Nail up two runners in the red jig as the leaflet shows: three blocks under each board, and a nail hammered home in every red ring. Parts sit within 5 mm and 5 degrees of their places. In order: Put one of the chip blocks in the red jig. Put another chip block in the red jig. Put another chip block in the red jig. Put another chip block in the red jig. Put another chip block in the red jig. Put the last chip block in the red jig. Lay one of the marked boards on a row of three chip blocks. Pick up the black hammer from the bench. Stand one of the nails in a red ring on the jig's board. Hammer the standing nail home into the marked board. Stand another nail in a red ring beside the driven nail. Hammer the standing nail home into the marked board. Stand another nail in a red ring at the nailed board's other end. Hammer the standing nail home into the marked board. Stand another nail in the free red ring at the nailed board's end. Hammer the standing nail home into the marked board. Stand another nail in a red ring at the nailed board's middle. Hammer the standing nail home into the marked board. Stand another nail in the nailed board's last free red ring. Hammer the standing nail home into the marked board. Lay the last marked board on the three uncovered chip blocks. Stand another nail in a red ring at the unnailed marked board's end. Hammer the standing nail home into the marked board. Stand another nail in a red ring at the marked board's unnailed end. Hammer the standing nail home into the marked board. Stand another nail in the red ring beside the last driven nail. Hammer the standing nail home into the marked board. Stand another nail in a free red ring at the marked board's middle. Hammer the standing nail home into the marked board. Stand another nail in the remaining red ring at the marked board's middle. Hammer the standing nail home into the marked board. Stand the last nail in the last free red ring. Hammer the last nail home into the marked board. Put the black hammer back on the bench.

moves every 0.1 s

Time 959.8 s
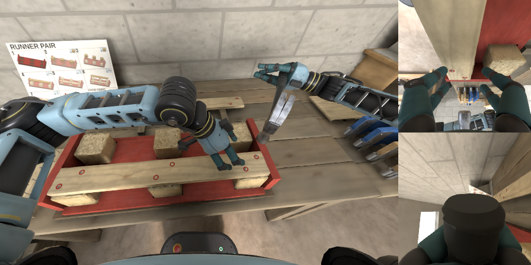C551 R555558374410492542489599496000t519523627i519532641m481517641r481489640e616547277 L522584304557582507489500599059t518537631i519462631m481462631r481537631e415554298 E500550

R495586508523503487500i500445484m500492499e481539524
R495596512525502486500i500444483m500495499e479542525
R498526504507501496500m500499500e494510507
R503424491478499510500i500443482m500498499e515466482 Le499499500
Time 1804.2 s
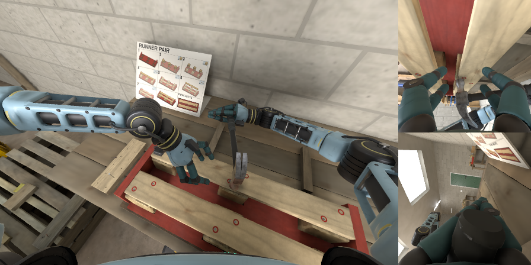C551 R514600362401496513498599513000t518524627i519533641m481510640r481488640e597573288 L503597297556582488521500598060t519538631i519462631m481462631r481538631e398537285 E500550

R519320514442497508500m500501500e523408501 Le499501500
R518335512444497509500m500501500e511418501
R503455500481500501500m500493499e503476499 Le502500501
R489589489527503494500m500492499e495543500
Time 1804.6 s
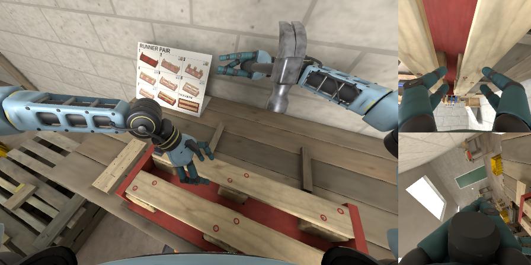C551 R520552367401496512491592462000t518523627i519532641m481517641r481490640e604549290 L503597297556582488521500598060t519538631i519462631m481462631r481538631e399537287 E500550

R479678482558505490500t500533462m500493499e479592501
R481663482555505491500m500495499e472587499
R495541492514502498500m500498500e494522499
R510408504469499504500m500495499e518451501
